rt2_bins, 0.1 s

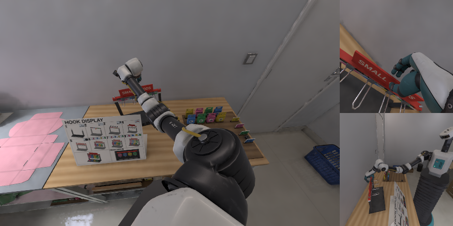R 629 -506 281, 4 -4 -100, 84 -53 5, 20, tips 15 29 124, 23 64 125, 6 64 126, -10 40 66, -21 39 59. Base. Head -56 46. Camera 39 -72 732, 39 -57 -72, -82 -57 0

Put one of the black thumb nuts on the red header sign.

0 128 128 136 128 128 128 201 128 128 128 128 128 128 128 128 128 128 128 128 128 128 128 128 128 128 128 128
